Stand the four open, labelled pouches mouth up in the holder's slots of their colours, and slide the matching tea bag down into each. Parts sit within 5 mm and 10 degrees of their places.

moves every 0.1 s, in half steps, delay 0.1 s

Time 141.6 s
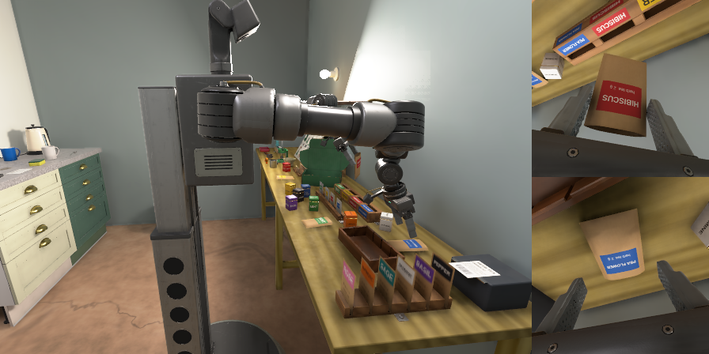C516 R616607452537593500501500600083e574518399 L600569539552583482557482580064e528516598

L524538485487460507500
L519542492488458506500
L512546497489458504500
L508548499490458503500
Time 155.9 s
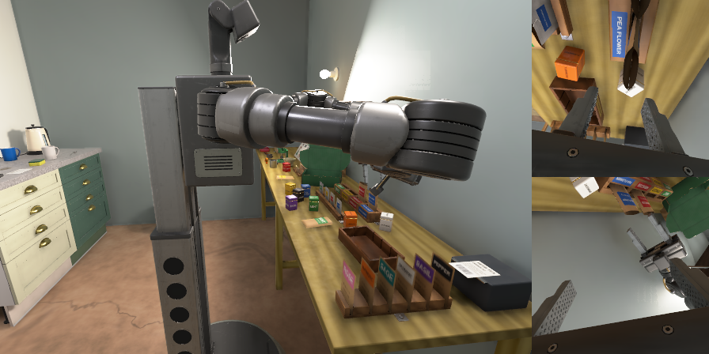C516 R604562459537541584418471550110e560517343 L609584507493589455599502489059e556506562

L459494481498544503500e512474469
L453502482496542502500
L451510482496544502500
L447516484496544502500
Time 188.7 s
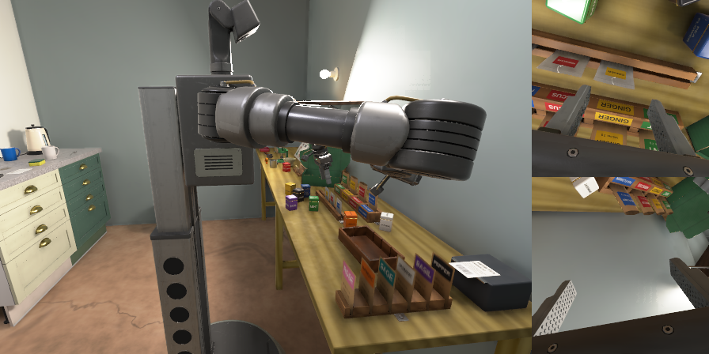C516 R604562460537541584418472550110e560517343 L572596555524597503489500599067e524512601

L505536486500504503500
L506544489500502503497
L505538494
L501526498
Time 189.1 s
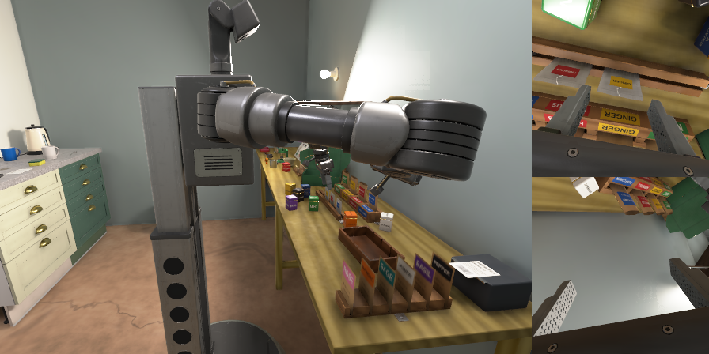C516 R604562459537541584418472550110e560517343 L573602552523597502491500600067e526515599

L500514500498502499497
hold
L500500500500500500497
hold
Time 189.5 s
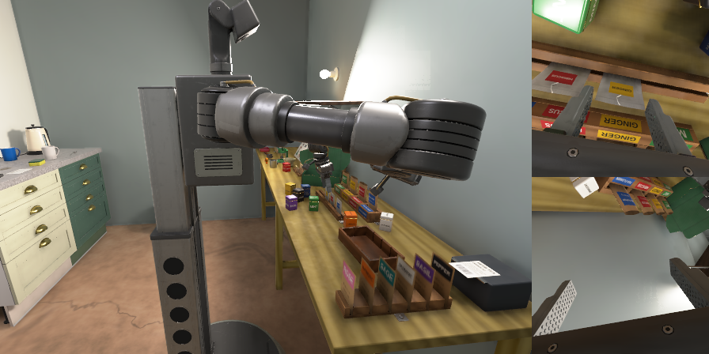C516 R604562460537541584418472550110e560517343 L573606552523597502492500600059e526518599

L501498498500500500497
hold
L500500500500500500497
hold
hold
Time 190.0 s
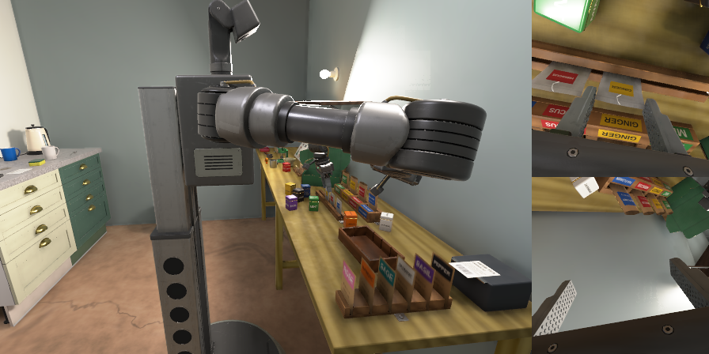C516 R604562460537541584418472550110e560517343 L573606552523597502492500600055e527517599

L500482500500500500496
L500464500500500500509
L503438500496500499500
L510424500493498500500
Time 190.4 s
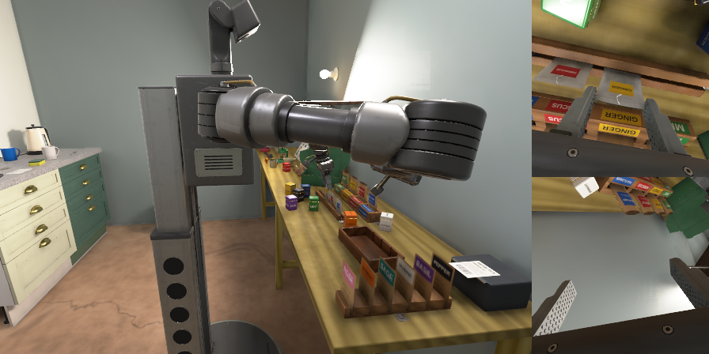C516 R604562460537541584418471550110e560517343 L573601552523597502492500600055e526516599

L538418509490498500500
L572422518489498501500
L594426522494498501500e523446480
L601432520500498500500e542436462
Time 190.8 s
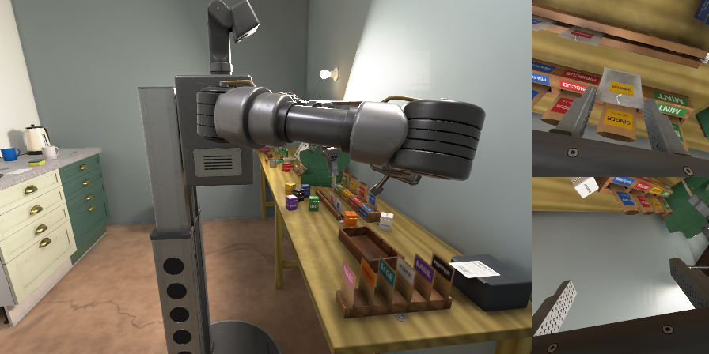C516 R604562460537541584418472550110e560517343 L582586555523597495490507599055e525509600

L601438517508498499500e552434449
L593448516511498499500e555444441
L573474513514498498500e549468447
L553496510512500497500e537488458
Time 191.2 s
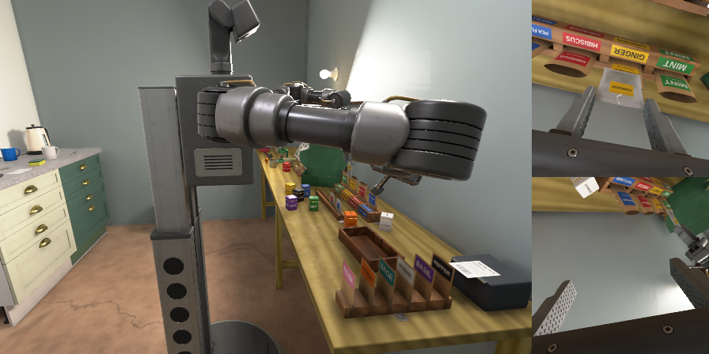C516 R604562459537541584418471550110e560517343 L601574558523597500489502599055e534497592

L525510507508500499500
L509508505
hold
hold
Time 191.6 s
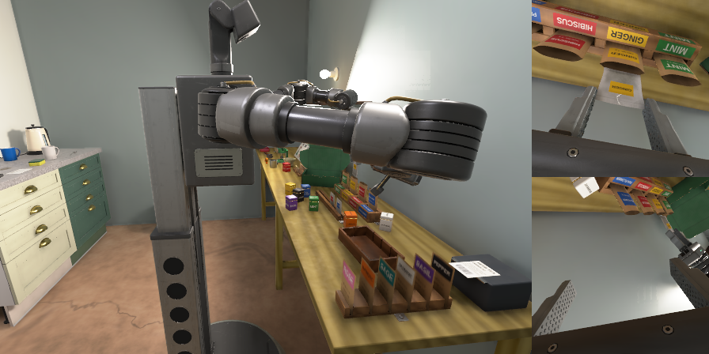C516 R604562460537541584418471550110e560517343 L606575560523597505489498599055e539495586

hold
hold
hold
L500512500501500498500
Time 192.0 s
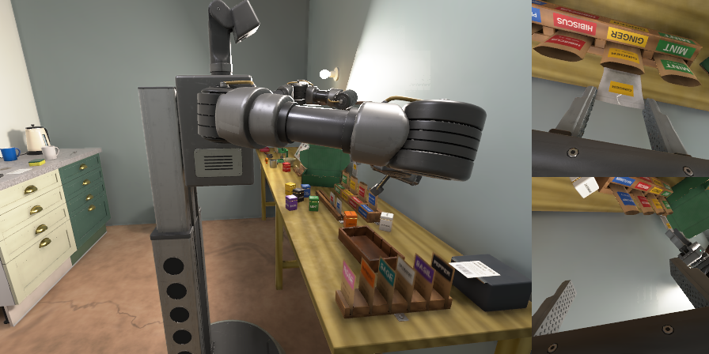C516 R604562460537541584418472550110e560517343 L606575560524597505489498599055e539495586

L500524500
L500540500501500498500
L500548500
L500556500
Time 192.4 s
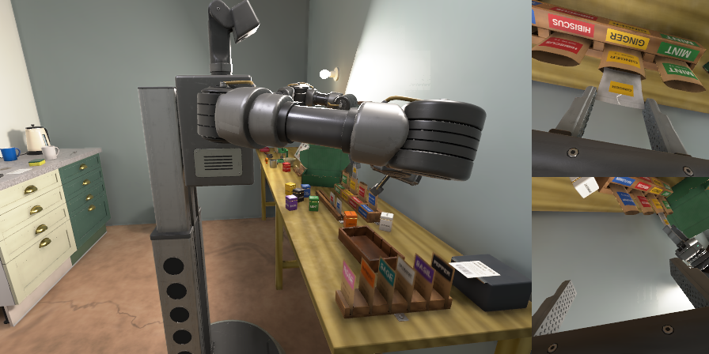C516 R604562459537541584418472550110e560517343 L606581560524597506489497599055e540498586

L500554500
L500544500
L500530500498500499512
L500516500
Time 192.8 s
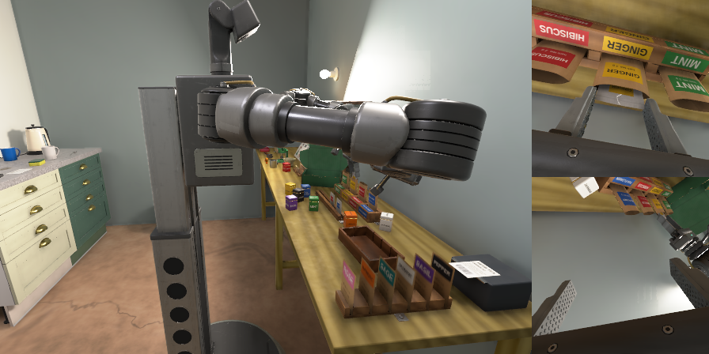C516 R604562460537541584418472550110e560517343 L607590560524597506489497599055e541504586

hold
hold
hold
hold
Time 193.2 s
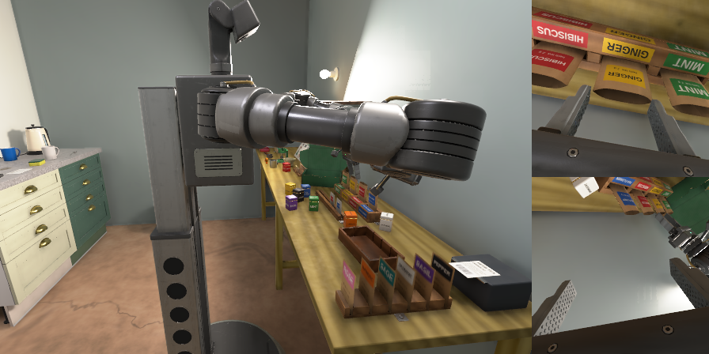C516 R604562460537541584418472550110e560517343 L607592560525597505489498599067e540505586

hold
hold
hold
hold
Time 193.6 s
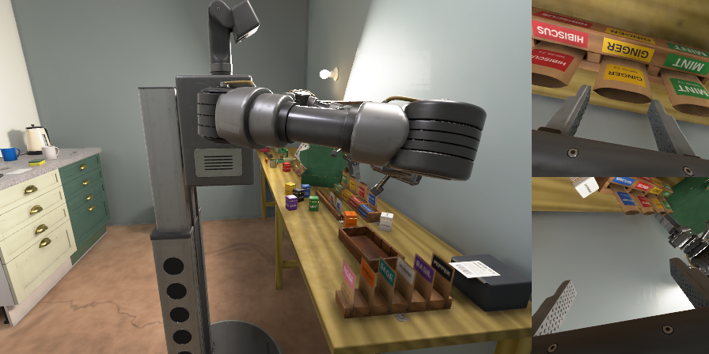C516 R604562460537541584418472550110e560517343 L607592560525597505489498599067e540505586

hold
L500482500
L497468498
L480462480499498504500e498472499
L458474463495496509500e498474499
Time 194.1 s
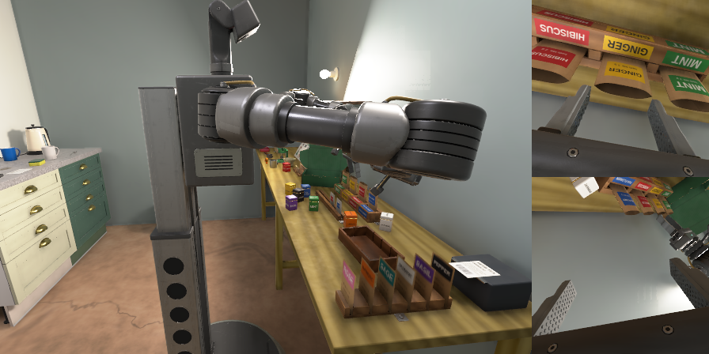C516 R604562460537541584418471550110e560517343 L607589560525597505489498599067e540504587

L434498442494496511500
L416524433495496514500
L405532427495498516500
L401528429497500518500e510512490
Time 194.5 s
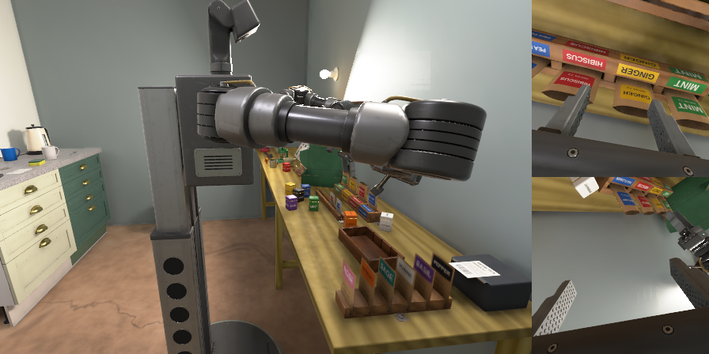C516 R604562459537541584418471550110e560517343 L595588549519598503487500599067e540502586

L410524433497502520500e519494475
L421524442497504523500e523490470
L450524464500504520500
L475526483500504513500
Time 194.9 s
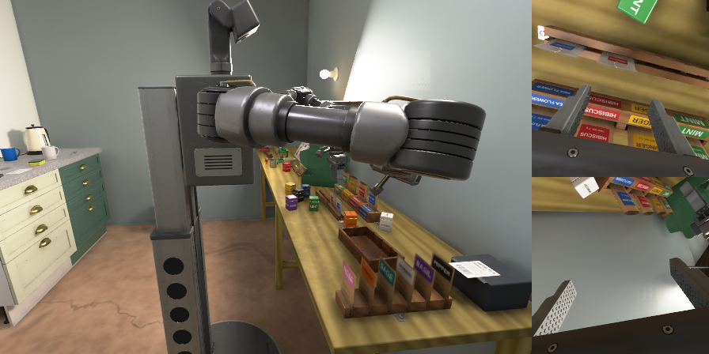C516 R604562460537541584418472550110e560517343 L580592538508600501487500599067e543502583

L494518498
L499508502
hold
hold
